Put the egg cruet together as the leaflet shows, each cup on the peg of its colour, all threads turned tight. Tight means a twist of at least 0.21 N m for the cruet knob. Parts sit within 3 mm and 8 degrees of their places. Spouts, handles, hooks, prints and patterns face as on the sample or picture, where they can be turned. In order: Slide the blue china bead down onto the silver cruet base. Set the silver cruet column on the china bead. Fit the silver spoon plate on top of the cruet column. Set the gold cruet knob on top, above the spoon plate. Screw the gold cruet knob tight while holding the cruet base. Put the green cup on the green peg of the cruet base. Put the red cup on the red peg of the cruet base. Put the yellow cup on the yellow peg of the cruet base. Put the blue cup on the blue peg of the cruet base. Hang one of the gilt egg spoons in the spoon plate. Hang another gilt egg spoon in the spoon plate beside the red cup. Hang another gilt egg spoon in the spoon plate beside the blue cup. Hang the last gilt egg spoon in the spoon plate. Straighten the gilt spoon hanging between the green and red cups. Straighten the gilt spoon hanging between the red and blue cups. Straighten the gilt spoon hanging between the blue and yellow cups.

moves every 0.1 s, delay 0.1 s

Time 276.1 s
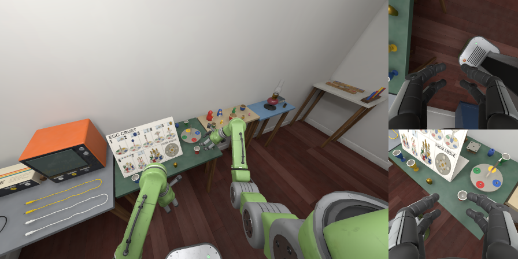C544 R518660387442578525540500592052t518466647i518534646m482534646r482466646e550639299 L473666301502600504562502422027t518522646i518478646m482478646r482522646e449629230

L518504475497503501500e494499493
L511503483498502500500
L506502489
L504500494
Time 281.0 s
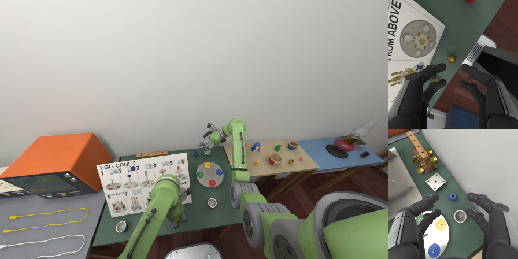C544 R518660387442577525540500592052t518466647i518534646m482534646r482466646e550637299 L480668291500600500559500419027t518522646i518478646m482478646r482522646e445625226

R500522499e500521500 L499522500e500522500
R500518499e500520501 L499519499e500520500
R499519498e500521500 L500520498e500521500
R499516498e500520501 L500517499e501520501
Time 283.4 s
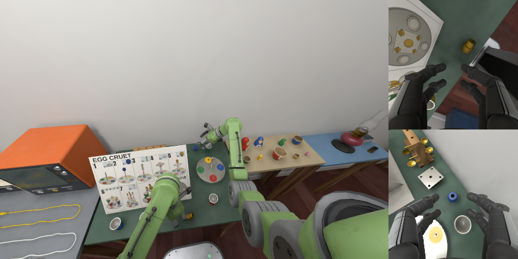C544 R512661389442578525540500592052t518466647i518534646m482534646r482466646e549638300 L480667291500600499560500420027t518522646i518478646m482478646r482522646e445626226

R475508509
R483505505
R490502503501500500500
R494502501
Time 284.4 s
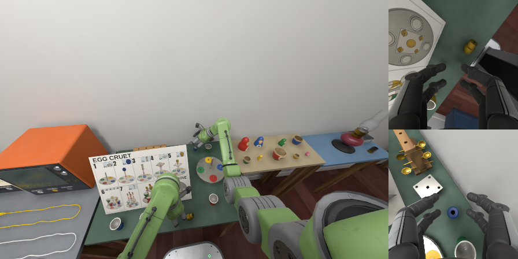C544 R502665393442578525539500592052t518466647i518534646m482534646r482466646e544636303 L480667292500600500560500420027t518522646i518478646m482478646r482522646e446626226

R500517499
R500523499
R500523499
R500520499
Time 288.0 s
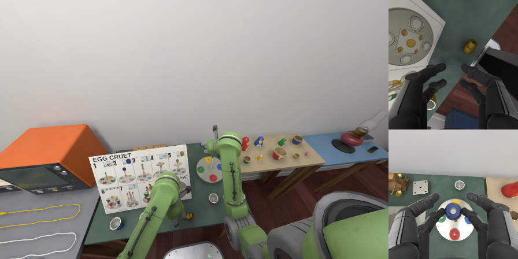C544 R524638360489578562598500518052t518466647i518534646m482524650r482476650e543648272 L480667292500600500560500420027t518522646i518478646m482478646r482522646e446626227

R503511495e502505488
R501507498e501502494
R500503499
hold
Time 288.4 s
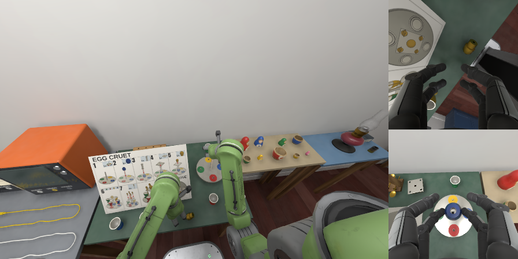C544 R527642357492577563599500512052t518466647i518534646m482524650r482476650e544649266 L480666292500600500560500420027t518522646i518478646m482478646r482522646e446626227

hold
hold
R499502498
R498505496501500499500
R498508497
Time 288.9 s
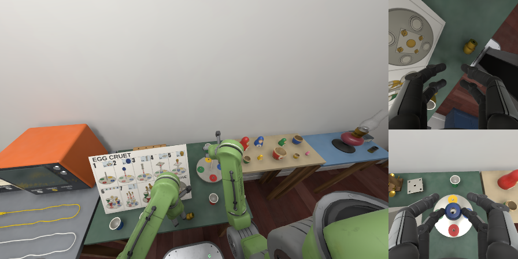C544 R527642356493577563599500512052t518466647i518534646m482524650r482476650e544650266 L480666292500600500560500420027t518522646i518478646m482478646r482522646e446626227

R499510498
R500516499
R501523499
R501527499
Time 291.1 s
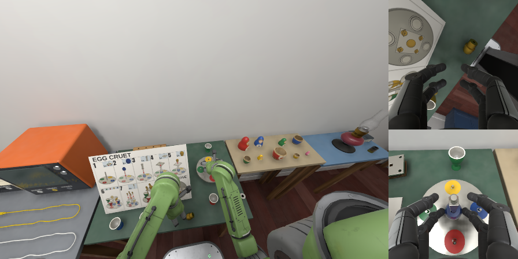C544 R526673354493577563599499512055t518464647i518535646m482526651r482474650e549653246 L480666292500600500560500420027t518522646i518478646m482478646r482522646e446626227

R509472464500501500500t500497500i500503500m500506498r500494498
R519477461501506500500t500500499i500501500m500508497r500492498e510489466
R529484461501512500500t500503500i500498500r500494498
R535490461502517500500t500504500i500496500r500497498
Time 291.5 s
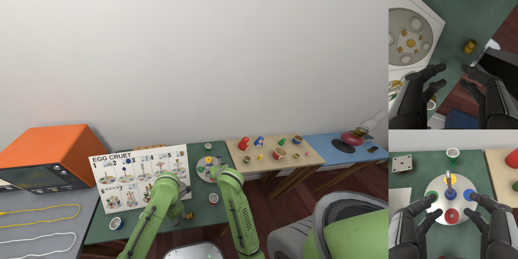C544 R531664341495577564600499509063t518461647i518540646m482531648r482468648e552652235 L480667292500600500560500420027t518522646i518478646m482478646r482522646e446626227

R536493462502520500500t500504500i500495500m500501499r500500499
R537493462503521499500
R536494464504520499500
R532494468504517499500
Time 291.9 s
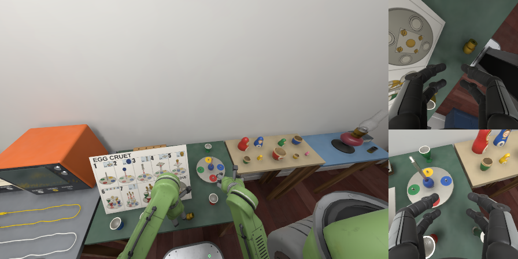C544 R546660325513574566598499482054t518465646i518535647m482534646r482466647e558645216 L480667292500600500560500420027t518522646i518478646m482478646r482522646e446626227

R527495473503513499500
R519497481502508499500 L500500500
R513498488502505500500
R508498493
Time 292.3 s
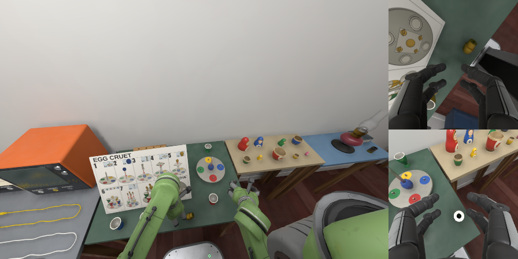C544 R558658314526572565593500464053t518466646i518535647m482534646r482466647e562633201 L480667292500600500560500420027t518522646i518478646m482478646r482522646e446626227

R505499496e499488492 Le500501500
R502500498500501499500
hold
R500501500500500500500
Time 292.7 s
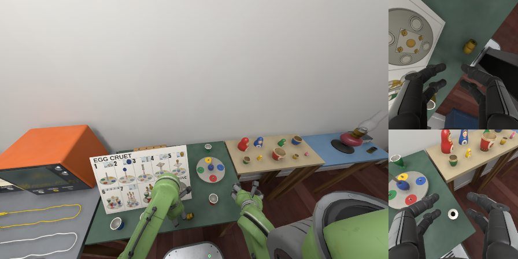C544 R560658311527571565592500461053t518466646i518535647m482534646r482466647e561629197 L480668292500600500560500420027t518522646i518478646m482478646r482522646e446627227

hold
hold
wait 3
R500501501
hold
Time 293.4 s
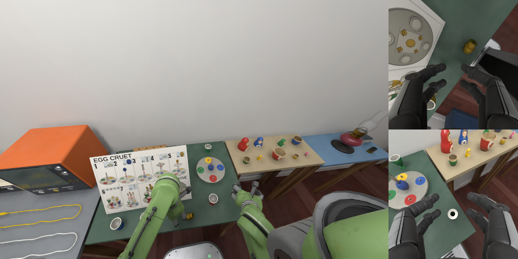C544 R560659311528571565592500461053t518466646i518535647m482534646r482466647e561629197 L480668292500600500560500420027t518522646i518478646m482478646r482522646e446627227

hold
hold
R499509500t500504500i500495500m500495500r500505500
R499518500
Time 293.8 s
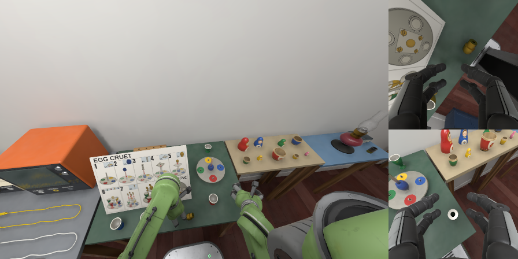C544 R560659311527571565592500461053t518466646i518535647m482534646r482466647e561630197 L480668292500600500560500420027t518522646i518478646m482478646r482522646e446627227

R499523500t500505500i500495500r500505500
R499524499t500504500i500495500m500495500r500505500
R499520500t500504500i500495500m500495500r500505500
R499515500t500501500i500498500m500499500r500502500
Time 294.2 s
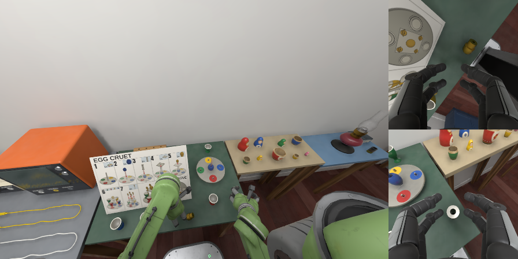C544 R560669311528571565592500461041t518472646i518528647m482528646r482472647e562630196 L480668292500600500560500420027t518522646i518478646m482478646r482522646e446627227

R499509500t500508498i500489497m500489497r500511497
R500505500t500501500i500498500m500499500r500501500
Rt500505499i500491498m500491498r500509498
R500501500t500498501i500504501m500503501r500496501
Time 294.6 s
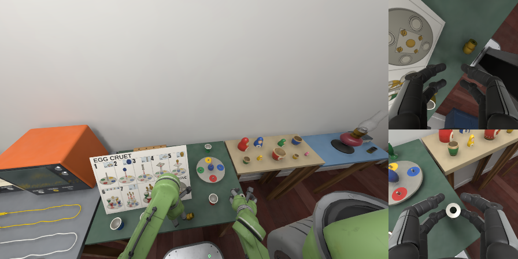C544 R560672311528571565592500461030t518476646i518522646m482522645r482478646e562630196 L480668292500600500560500420027t518522646i518478646m482478646r482522646e446627227

Rm500503501
hold
Ri500502501m500494502r500506502
Rm500494502r500506502
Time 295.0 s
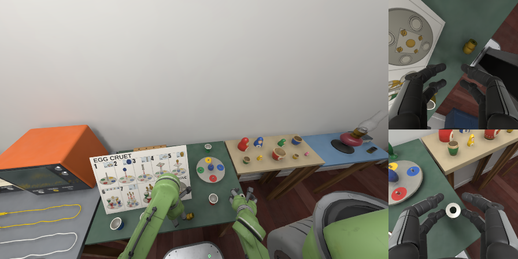C544 R560673311527571565592500461034t518475646i518525646m482524646r482476646e562630196 L480668292500600500560500420027t518522646i518478646m482478646r482522646e446627227

Rm500494501r500506501
Rm500491500r500509500
Rm500490499r500510499
Rm500491499r500509499
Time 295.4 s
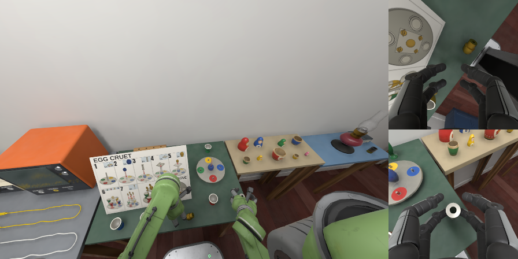C544 R560673311527571565592500461034t518475646i518525647m482516648r482484648e562630196 L480668292500600500560500420027t518522646i518478646m482478646r482522646e446627227

Rm500489497r500511497
Rm500488497r500512497
hold
hold
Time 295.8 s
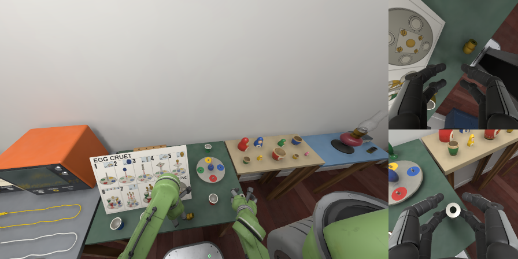C544 R560673311527571565592500461034t518475646i518525647m482515649r482485649e562630196 L480668292500600500560500420027t518522646i518478646m482478646r482522646e446627227

R499489500
R498477503
R492467512500499500500
R484464521500497500500
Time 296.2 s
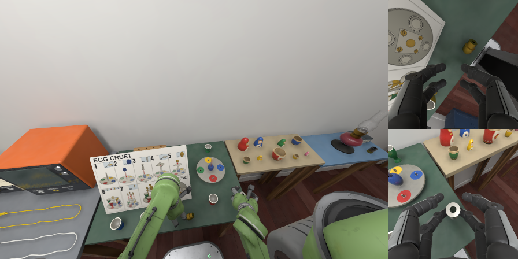C544 R559666312527571565592500461034t518475646i518525647m482515649r482485649e563630197 L480668292500600500560500420027t518522646i518478646m482478646r482522646e446627227

R477466530500496500500
R474471536500494500500
R472473539499493500500
R472473539499492500500
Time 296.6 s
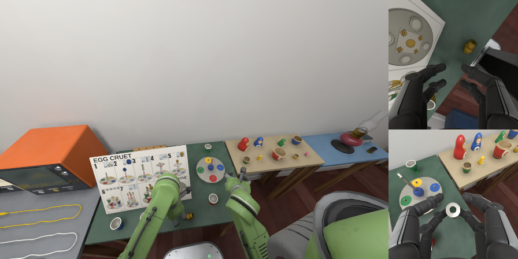C544 R550653325523571567595500468034t518475646i518525647m482515649r482485649e561639215 L480668292500600500560500420027t518522646i518478646m482478646r482522646e446627227

R471473538500492500500
R472473537501492500500
R472473536501493501500
R474474535500493501500
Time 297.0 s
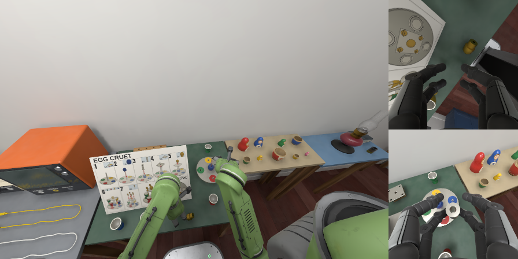C544 R538642342515571569598499479034t518475646i518525647m482515649r482485650e553644239 L480668292500600500560500420027t518522646i518478646m482478646r482522646e446627227

R477478531500494500500
R481484526501496500500
R487495517
R492504509
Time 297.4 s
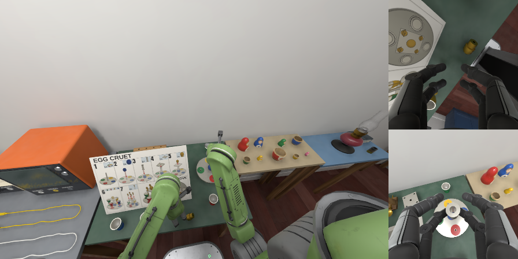C544 R528634354510571570599500486034t518475646i518525647m482515649r482485650e545642257 L480668292500600500560500420027t518522646i518478646m482478646r482522646e446627227

R497507502500499500500
R500505499
hold
hold
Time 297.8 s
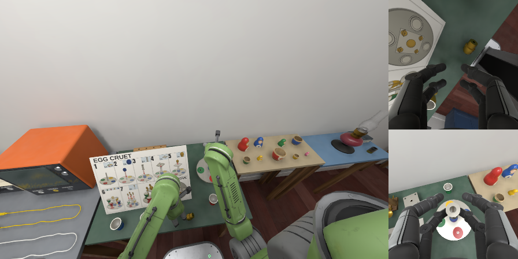C544 R527637356510571570599499487034t518475646i518525647m482515649r482485650e544642259 L480668292500600500560500420027t518522646i518478646m482478646r482522646e446627227

hold
hold
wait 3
R499502498
R499506498
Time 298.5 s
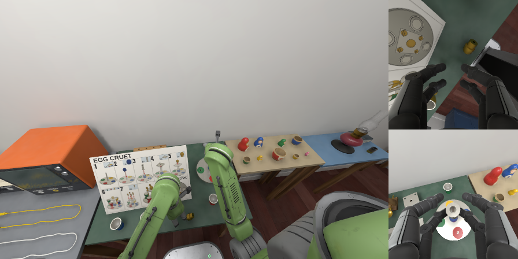C544 R527637356510571570599500487034t518475646i518525647m482515649r482485650e544642259 L480668292500600500560500420027t518522646i518478646m482478646r482522646e446627227

R499510499
R500514499
R500522499
R500528499501500501500
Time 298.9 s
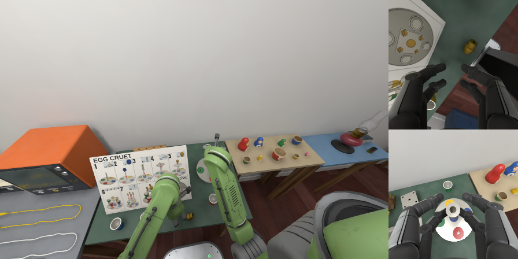C544 R527642356510571570599500487034t518475646i518525647m482515649r482485650e545643256 L480668292500600500560500420027t518522646i518478646m482478646r482522646e446627227

R500530499
R500529499e505509488
R500525498
R500519498
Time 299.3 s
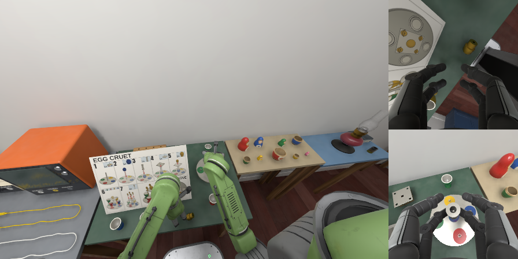C544 R526654356509571570599500486034t518475646i518525647m482515649r482485650e548645251 L480667292500600500560500420027t518522646i518478646m482478646r482522646e446627227

R500510499
R500506499
hold
R500500499
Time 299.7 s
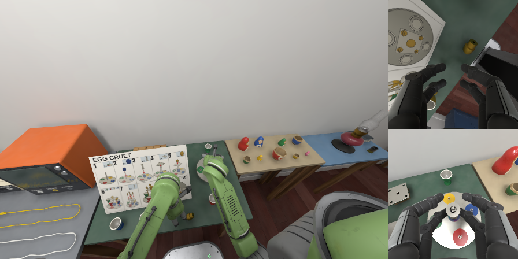C544 R527658356509570570599500487034t518475646i518525647m482515649r482485650e549647248 L480667292500600500560500420027t518522646i518478646m482478646r482522646e446627227

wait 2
Rm500494498r500506498
Rm500499500r500501500
Rt500499500i500501500m500501500r500499500
Rt500498500i500502500m500502500r500498500
R500500500t500497500i500503500m500502499r500498499
Rt500496500i500504500m500503499r500497499
Rt500492500i500508500m500509498r500491498
Rt500487500i500513500m500518498r500482498
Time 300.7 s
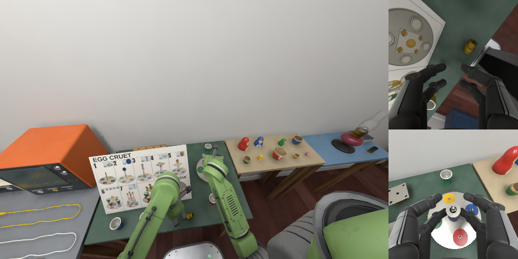C544 R526659356509570570599500487041t518471646i518528647m482518649r482481649e549647248 L480667292500600500560500420027t518522646i518478646m482478646r482522646e446627227

Rt500483500i500516500m500523498r500478498
Rt500482500i500518500m500523499r500478499
Rt500483500i500517500m500519499r500481499
Rt500491500i500511499
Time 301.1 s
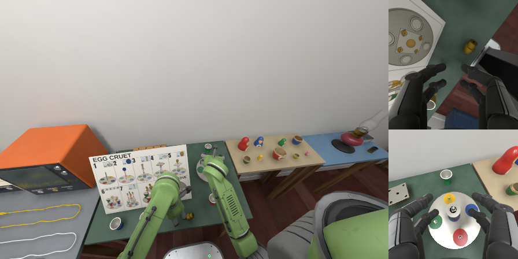C544 R526659356509570570599500487080t518451647i518547647m482542647r482458647e549647248 L480667292500600500560500420027t518522646i518478646m482478646r482522646e446627227

Rt500497500i500504499
Rt500502500i500499500
Rt500504500i500497500
hold
R500495494
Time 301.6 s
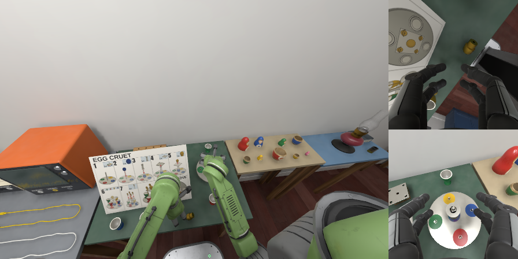C544 R526659356509570570599500487088t518447647i518552647m482551647r482449647e549647248 L480667292500600500560500420027t518522646i518478646m482478646r482522646e446627227

R499488486
R497481480
R496478476
R497481484498498499500
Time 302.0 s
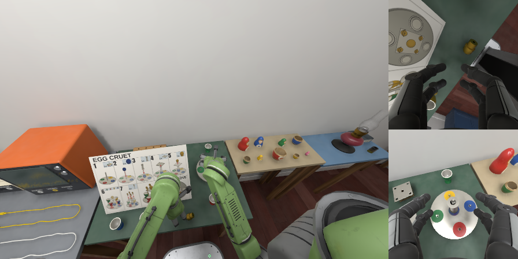C544 R526653350509570571599501487086t518449647i518551646m482551646r482449647e550646246 L480667292500600500560500420027t518522646i518478646m482478646r482522646e446627227

R498488500496493497500
R496496518492485495500
R494504533487477494500
R490508538486469493500
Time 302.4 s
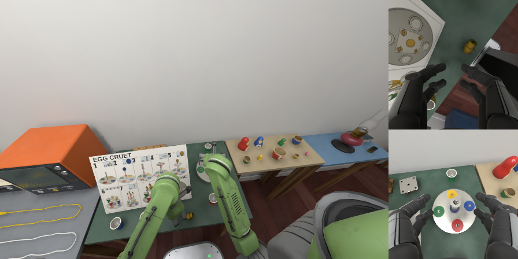C544 R524649352502576565600495502086t518449647i518551646m482551646r482449647e548644250 L480667292500600500560500420027t518522646i518478646m482478646r482522646e446627227

R485509535486464493500
R480508528487462495500
R476507522489461497500
R472508517492460499500e495487542
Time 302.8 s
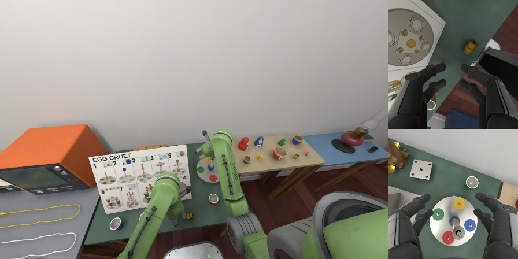C544 R516654365481588544584492553086t518449647i518551647m482551646r482449647e543639271 L480667292500600500560500420027t518522646i518478646m482478646r482522646e446627227

R468508513493460502500e495487540
R465509511494460504500e494486539
R463509511496460506500e493484539
R460510512498460509500
